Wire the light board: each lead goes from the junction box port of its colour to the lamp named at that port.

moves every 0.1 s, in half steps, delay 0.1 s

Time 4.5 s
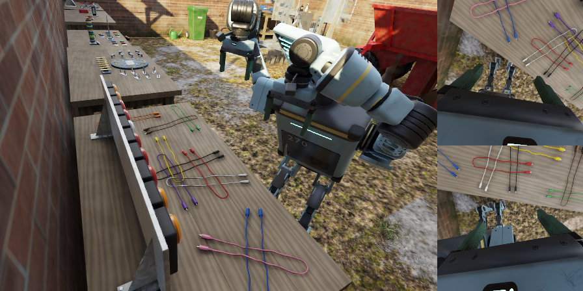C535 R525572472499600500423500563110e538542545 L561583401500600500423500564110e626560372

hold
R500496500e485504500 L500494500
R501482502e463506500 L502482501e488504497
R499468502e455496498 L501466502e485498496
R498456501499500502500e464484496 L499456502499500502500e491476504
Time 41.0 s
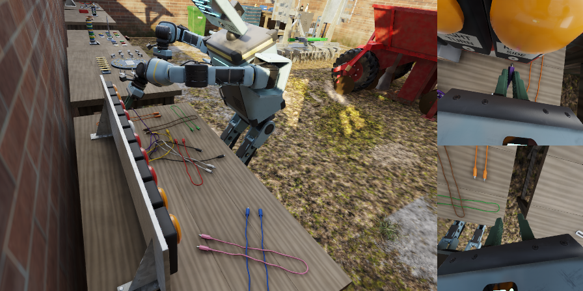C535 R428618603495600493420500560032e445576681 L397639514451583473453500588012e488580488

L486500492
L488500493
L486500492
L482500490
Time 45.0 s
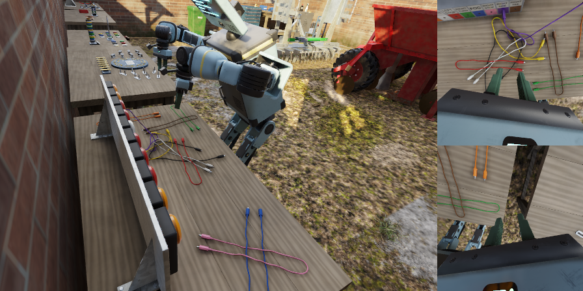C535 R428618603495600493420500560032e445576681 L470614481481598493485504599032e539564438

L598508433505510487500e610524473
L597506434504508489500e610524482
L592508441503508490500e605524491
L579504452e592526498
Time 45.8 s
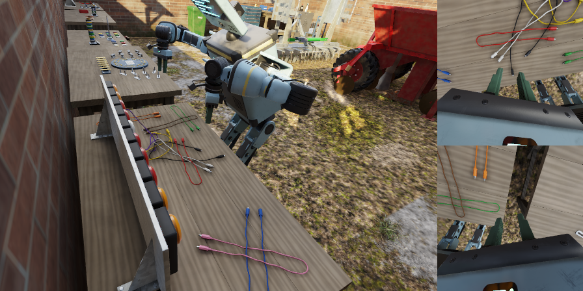C535 R428618603495600493420500560032e445576681 L503616460491600499495500600032e579573432

hold
L500500500
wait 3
B500501500
B500503500
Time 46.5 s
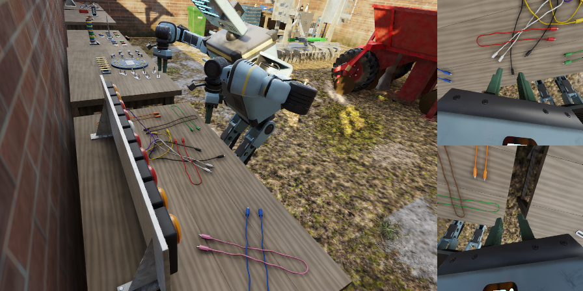C535 R428618603495600493420500560032e445576681 L502616460492600499495500600032e578573432

B500506500
B500508500
B500510500
B500512500
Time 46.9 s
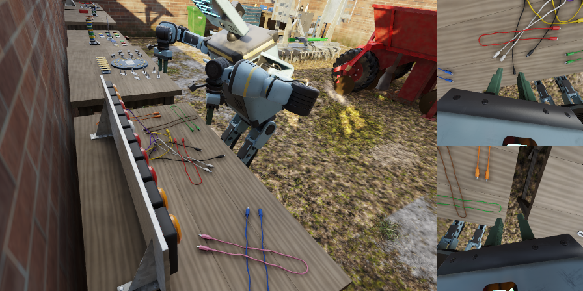C535 R430618601495600493420500560032e446576679 L504616458492600499495500600032e580573430

B500514500
B500515500
B500518500
B500520500
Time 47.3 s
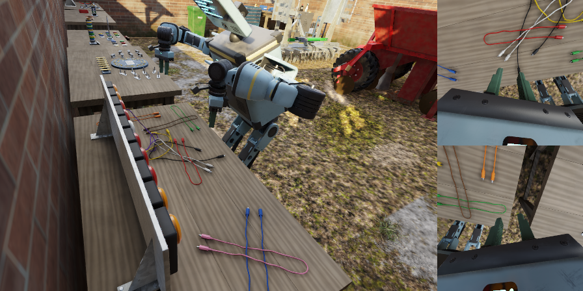C535 R433618595495600493420500560032e449576674 L507616452492600499495500600032e582573425

B500522500
B501523500
B501525500
B500527500
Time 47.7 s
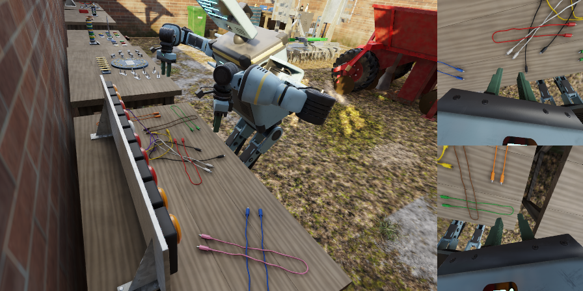C535 R437618586495600493420500560032e453576665 L512616443492600499495500600032e587573417

B500528500
B500530500
B500531500
B500532500
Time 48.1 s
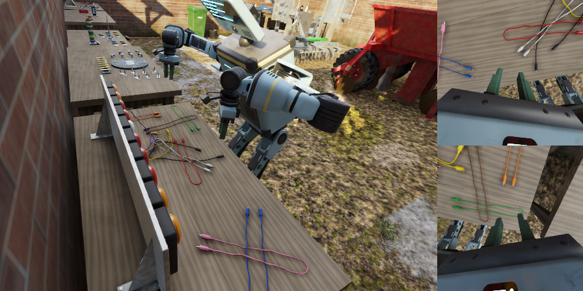C535 R443618575495600493420500560032e459576654 L518616432492600499495500600032e593573406

B500534500
B500535500
B501536500
B501537500
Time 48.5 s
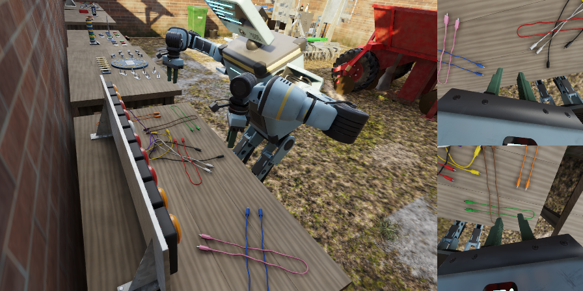C535 R451618561495600493420500560032e466576641 L525616418492600499495500600032e600573393

B500537500
B500538500
B500539500
B500539499
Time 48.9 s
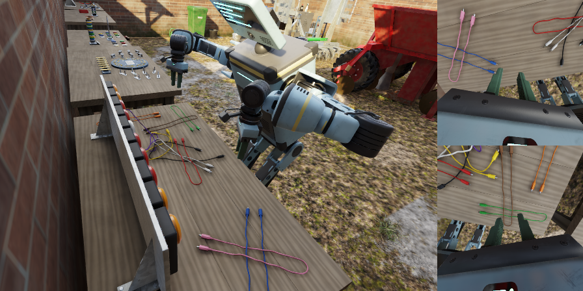C535 R459618547495600493420500560032e474576626 L533616404492600499495500600032e608573378

B500539499
B501540500
B501539500
B500539500
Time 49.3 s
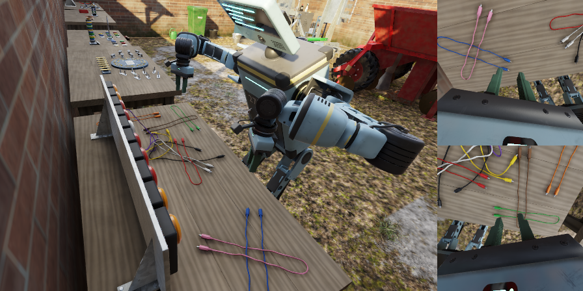C535 R467618531495600493420500560032e483576611 L541616388492600499495500600032e616573362

B500539500
B500539500
B500539500
B500538500
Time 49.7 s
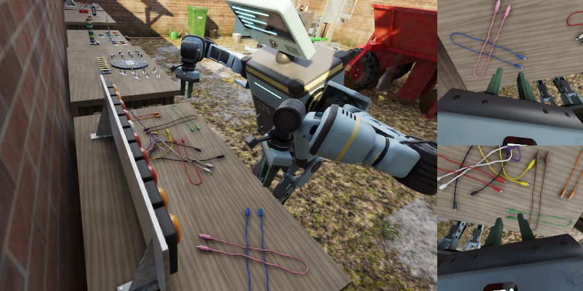C535 R475618516495600493420500560032e491576595 L549616373492600499495500600032e624573347

B500537500
B500537500
B501536500
B501535500
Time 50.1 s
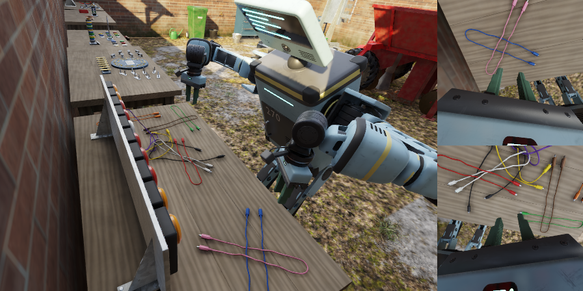C535 R483618501495600493420500560032e499576581 L557616358492600499495500600032e632573332

B500534500
B500532500
B500530500
B500530500
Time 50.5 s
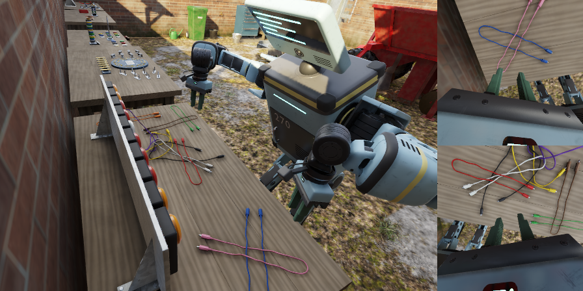C535 R490618488495600493420500560032e506576567 L564616345492600499495500600032e639573319

B500528500
B500527500
B500525500
B500523500
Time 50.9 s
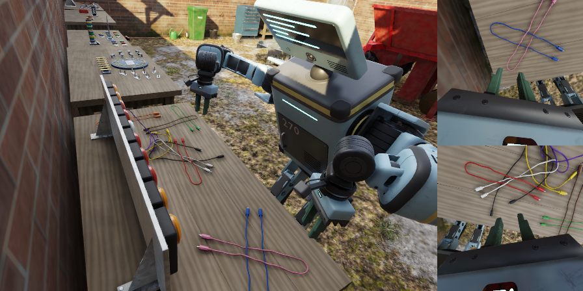C535 R496618477495600493420500560032e512576556 L570616334492600499495500600032e645573307

B501521500
B501519500
B500518500
B500516500
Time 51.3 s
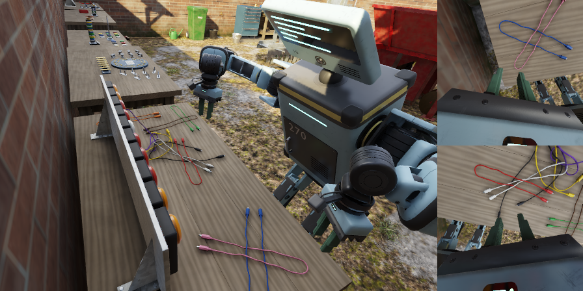C535 R500618469495600493420500560032e516576547 L574616326492600499495500600032e649573299

B500513500
B500511500
B500509500
B500507500
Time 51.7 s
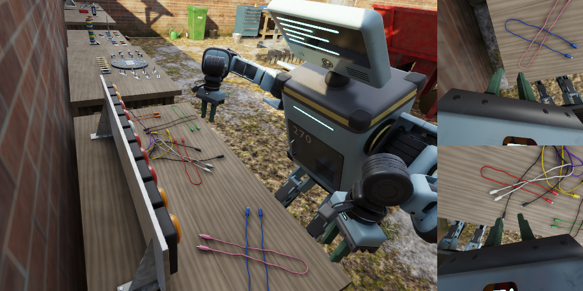C535 R503618464495600493420500560032e519576542 L577616321492600499495500600032e652573293

B500505500
B500503500
hold
hold
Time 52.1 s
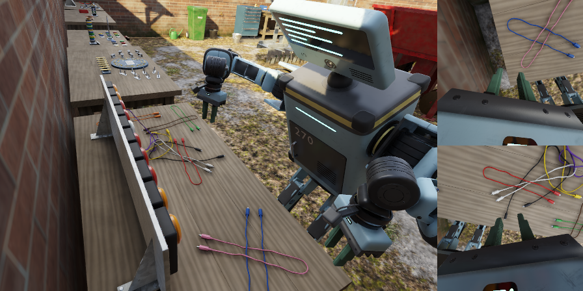C535 R504618462495600493420500560032e520576540 L578616319492600499495500600032e654573291

R480502516501512498500
R460504533503528499500
R452508538504544500500
R454510534506556501500
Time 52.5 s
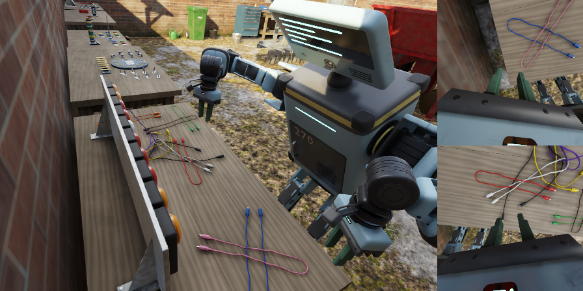C535 R498619467494600495430499571032e522577541 L578616319492600499495500600032e654573291

R460510533506562501500
R463512530506566501500
R464512528505566503500
R465512527506564506500
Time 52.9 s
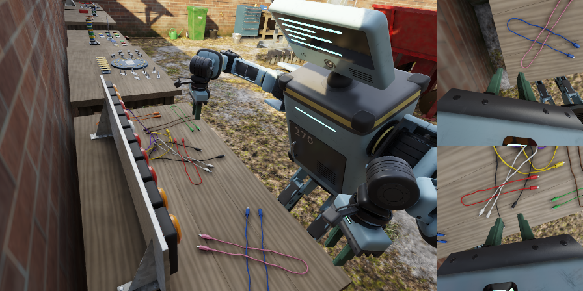C535 R489621474494600503471495596032e522578542 L578616319492600499495500600032e654573291

R468514526508566507500e494496494
R469514524508566507500
R467512523506564510500
R470516522506564510500
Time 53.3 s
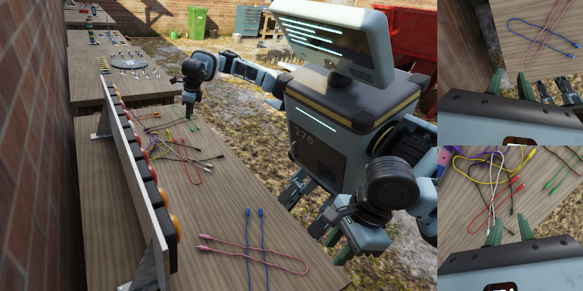C535 R481624480494599512522490597032e521578541 L578616319492600499495500600032e654573291

R470516522505566512500
R469518524505566512500
R471518525506564515500
R471520525505564516500
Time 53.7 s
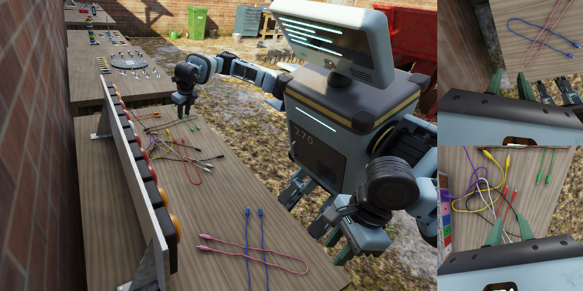C535 R475628485493598519567490574032e519579539 L578616319492600499495500600032e654573291

R468524526505562516500e493500492
R467526523505556516500
R467528523504546514500
R472530521501532510500
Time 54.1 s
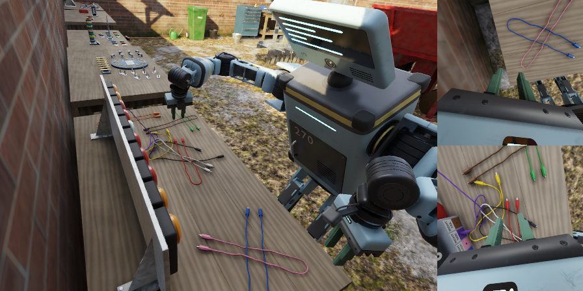C535 R468634491492596526593497537032e518580537 L578616319492600499495500600032e654573291

R484518512502516505500
R495506504
hold
hold
hold
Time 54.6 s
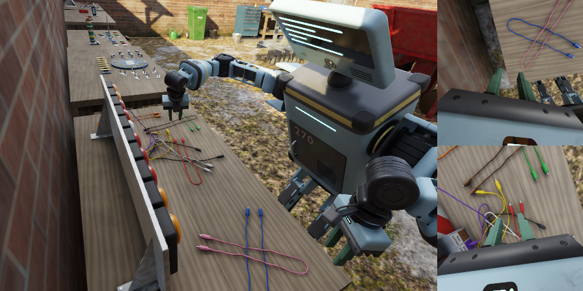C535 R465637493492596528596500527032e517581537 L578616319492600499495500600032e654573291

R500522504508498502492
R500546509517498507500
R500560509527496510500
R498564508531496510500
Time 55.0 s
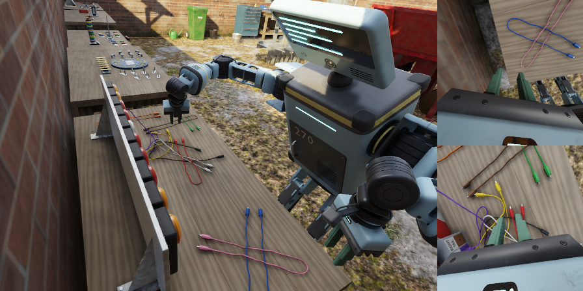C535 R465644495489592536596501528024e516582536 L578616319492600499495500600032e654573291

R499568506527496508500
R500570504521498507500e479516468
R500568504512498504500e486516476
R499560502
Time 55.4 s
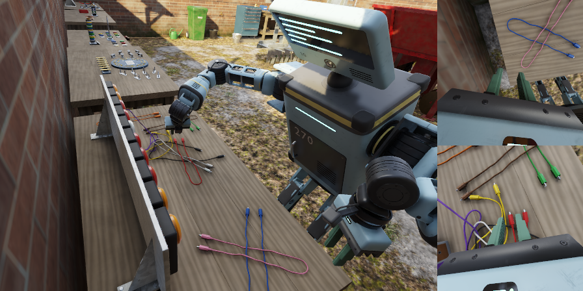C535 R465659496483583553595500530024e512587529 L578617319492600499495500600032e654573291

R500548500
R500538500
R500524500
R500514500
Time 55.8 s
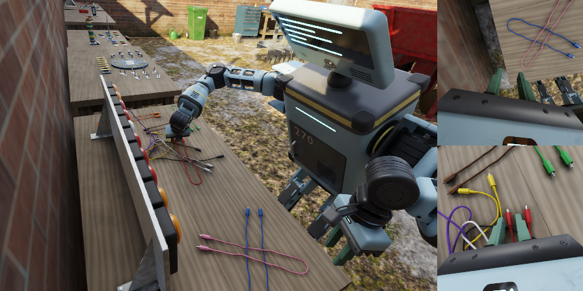C535 R465669497483583553595500531024e510591526 L578616319492600499495500600032e654573291

R500506500
hold
hold
R500502500498500499476
hold
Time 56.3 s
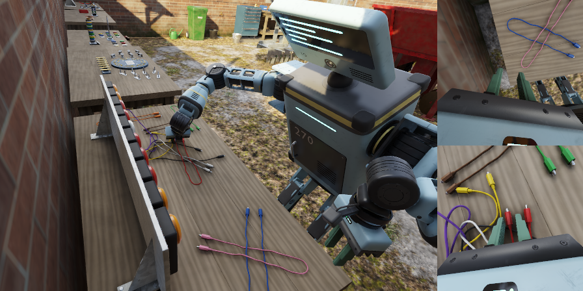C535 R465670497482583553595501531024e510591526 L578616319492600499495500600032e654573291

R500502500501500498500
hold
hold
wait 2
R503468495
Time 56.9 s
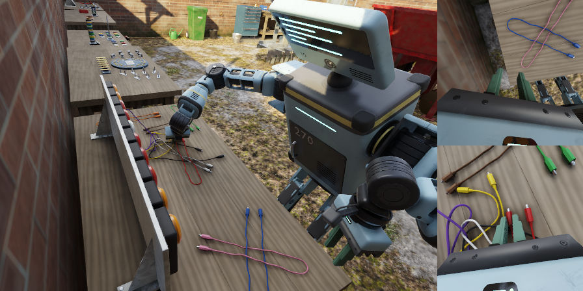C535 R464670496482583553595500531012e510591525 L578616319492600499495500600032e654573291

R503434486499498497500
R501408473496490495500
R502400462493480492500
R502408454492468489500
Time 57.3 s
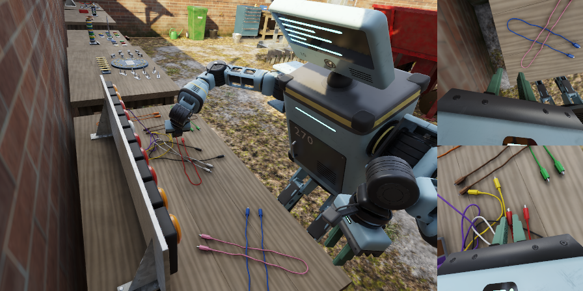C535 R465657493482584551594499534012e511587527 L578616319492600499495500600032e654573291

R502422446491458488500
R502438442488452489500e503472504
R504450438488448489500e500476500
R504464438489444492500e499484497
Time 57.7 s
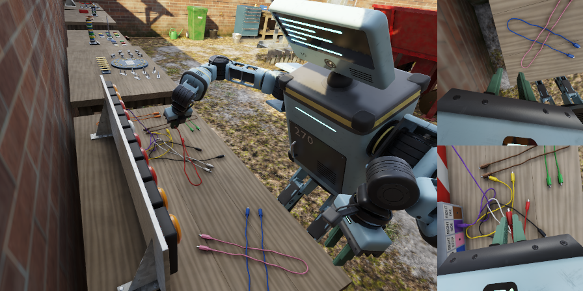C535 R465640481475589538579496561012e511581528 L578616319492600499495500600032e654573291

R502474437489444494500
R500480436490442497500
R499490436491442500500
R497496435494442503500
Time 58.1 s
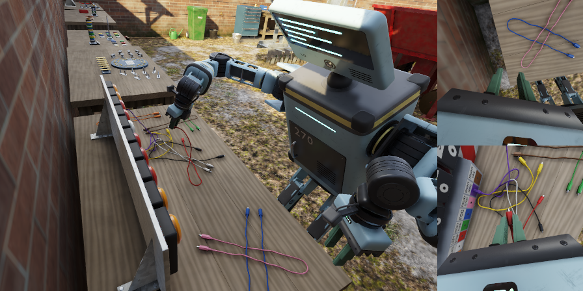C535 R466633467467593518546499589012e511578528 L578616319492600499495500600032e654573291

R497504435494442506500
R496512432495442509500
R494518431498444512500
R491530429499446515500e488506480
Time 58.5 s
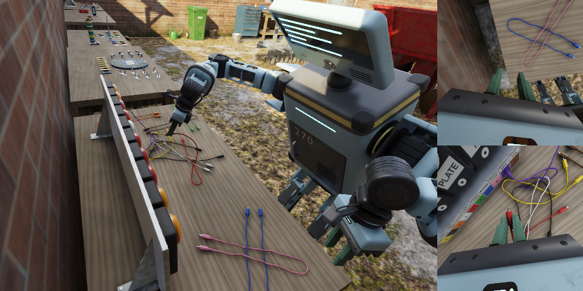C535 R465633452459591498502504600012e510579526 L578616319492600499495500600032e654573291

R487542427498450517500
R482554424498456517500
R479568425499464515500
R474580434499476511500
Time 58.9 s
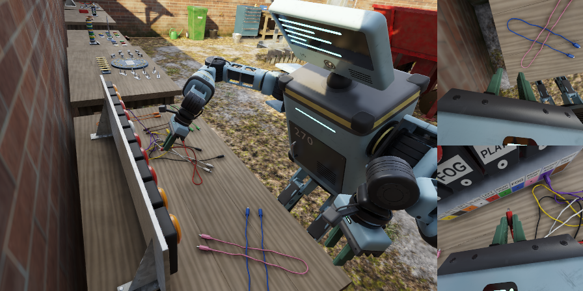C535 R462642436453586480464502593012e507583520 L578616319492600499495500600032e653573291

R470584445499488506500
R474574461
R479556475500500500500
R488532489
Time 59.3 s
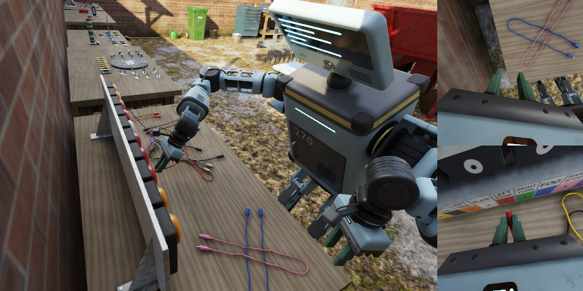C535 R456659424451583474453500588012e503591508 L578616319492600499495500600032e653573291

hold
hold
hold
hold
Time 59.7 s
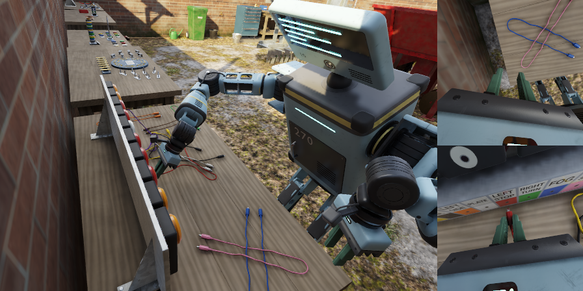C535 R455663422451583474453500588012e502593506 L578616319492600499495500600032e653573291

R492500498e502490492 Le502488501
R485498494
R484498491
R489508494
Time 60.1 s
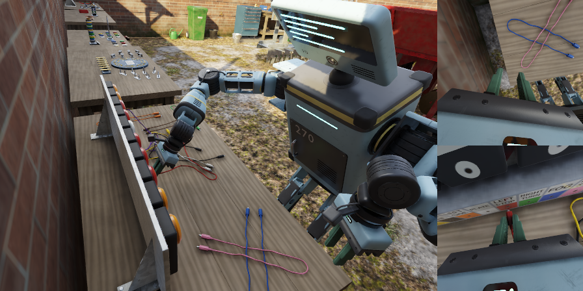C535 R452663421451583474453500588012e502591504 L578616319492600499495500600032e654571291

R486498492
R488498493
R481498492
R480500491
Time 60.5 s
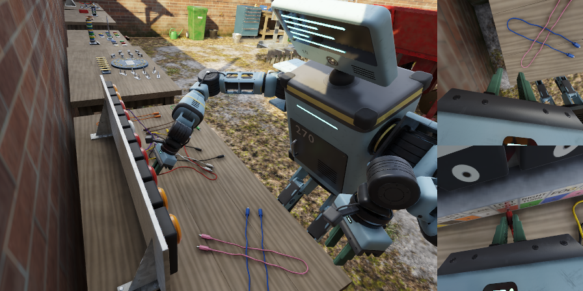C535 R451663420451583474453500588012e502592502 L578616319492600499495501600032e654572291

R481500492
hold
hold
R474500488
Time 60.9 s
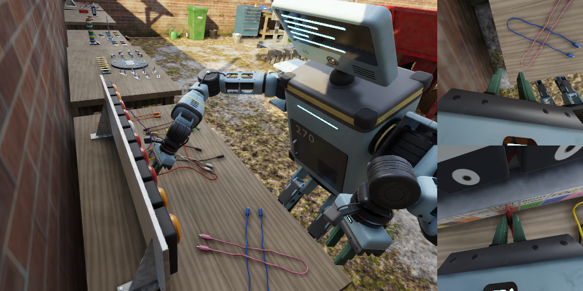C535 R450663420452584474453500588012e502592501 L578616319491600499495501600032e654572291

R469500486
R473498487
R476496489
R488496496
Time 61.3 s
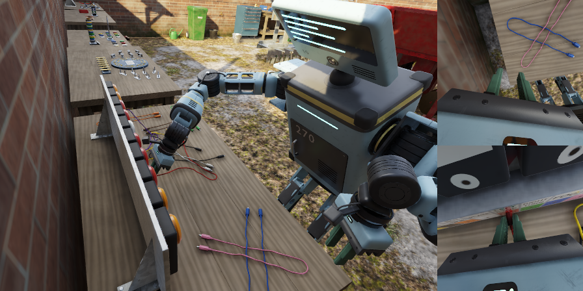C535 R449664420453585475453500588012e501592500 L578616319491600499495501600032e654572291

R501496503
R504496502
R504494502
hold
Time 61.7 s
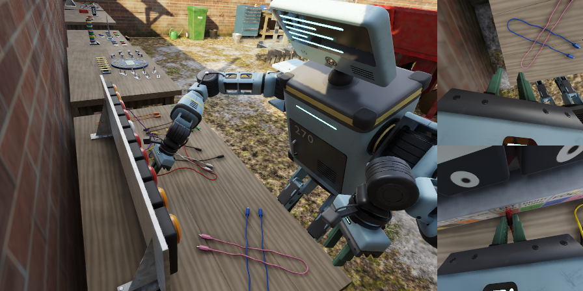C535 R449664420451583474453500588012e501592501 L577616319492600499495500600032e654572291

hold
R504494502499500502520
hold
hold
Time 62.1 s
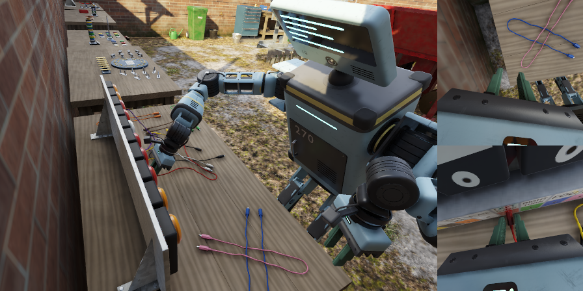C535 R450663420451583473453500588027e502592502 L578616319492600499495500600032e654572291

hold
R502498501
R515474510
R529444522
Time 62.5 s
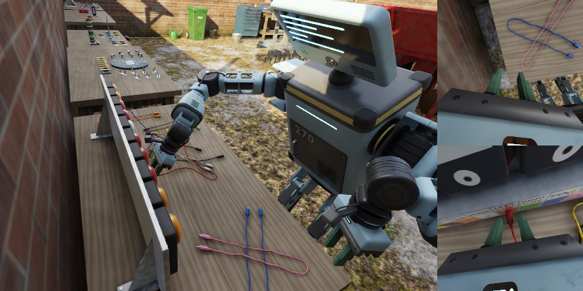C535 R451662420451583474453500588032e502592502 L578617319492600499495500600032e654572291

R538424539499506497500
R544418553498514492500
R543424564496524486500
R539434571494534481500
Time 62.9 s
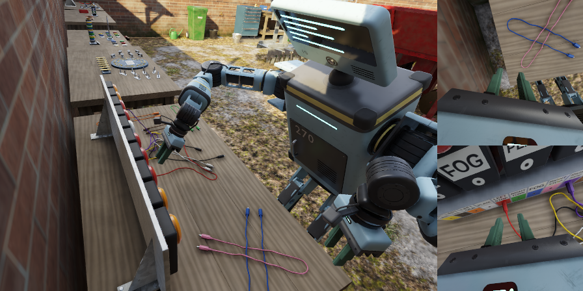C535 R459646430452584476460503591032e504585514 L578616319492600499495500600032e654572291

R533446573494542478500
R526456573495548477500e521476541
R522468573496554478500e519478536
R518476571496556478500
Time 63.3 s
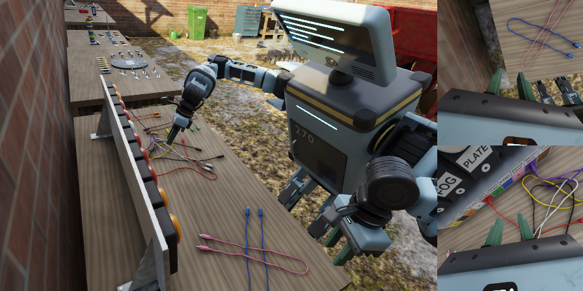C535 R466634446460590486493512599032e510580525 L578617319492600499495500600032e654572291

R515482569497556480500
R512486570498558483500
R510490569501558485500
R508494568503558486500
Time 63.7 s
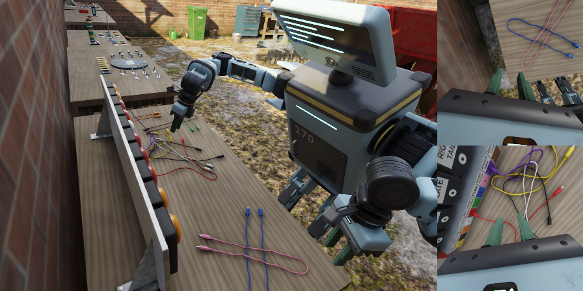C535 R469631461470595500538512592032e514578532 L578616319492600499495500600032e654572291

R508498566504560488500
R508502568505560491500
R508508570507558495500
R505510571509558496500
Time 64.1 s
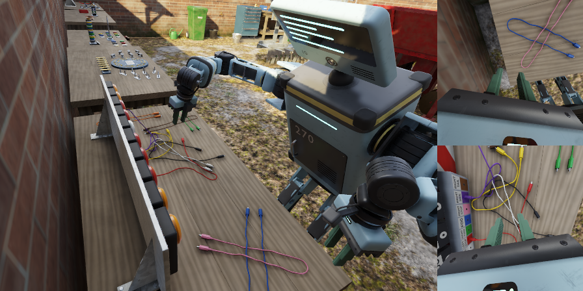C535 R471630476481597514575505566032e517578536 L578616319492600499495500600032e654572291

R505514571509556496500
R508518570510552499500
R510524562509538500500
R508524552506524501500
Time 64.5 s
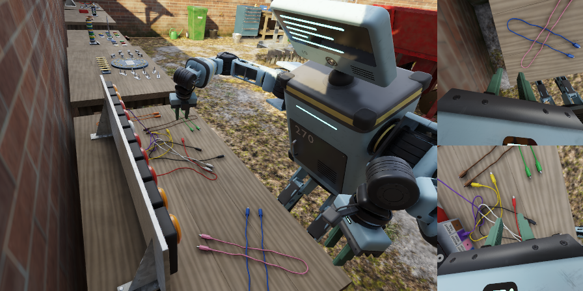C535 R473634492491596526595500531032e520580540 L578616319492600499495500600032e654572291

R504514530502512501500
hold
hold
hold
